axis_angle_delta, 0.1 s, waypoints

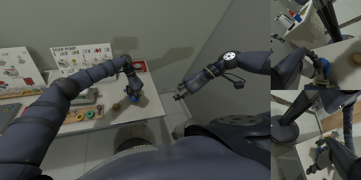R 312 -340 1004, 32 13 -94, -41 91 -1, 96, tips 15 -8 124, 24 102 125, 6 102 126, -10 40 66, -22 39 60. L 438 -104 901, -1 -1 -100, 94 33 -1, 24, tips 16 -26 124, 24 -65 126, 6 -66 125, -10 -43 56, -22 -41 51. Base. Head -16 55. Camera 120 -20 1416, 55 -16 -82, -27 -96 0

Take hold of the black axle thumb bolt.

right position: 0.0 0.0 0.0; rotation: 0.47 0.39 -0.79 0.4; gripper: 9.5; thumb: 0.0 0.0 0.0; index: 0.0 -0.1 0.0; middle: 0.0 0.0 0.0; ring: 0.0 0.0 0.0; little: 0.1 0.0 0.0
left position: 0.0 0.0 0.0; rotation: 0.02 -0.01 -1.00 15.7; gripper: 0.9; thumb: 0.1 -1.6 -0.5; index: -0.1 0.9 -0.2; middle: 0.0 0.9 -0.3; ring: 0.0 0.0 0.0; little: 0.1 0.1 0.1
base: 0.0 0.0 -0.1
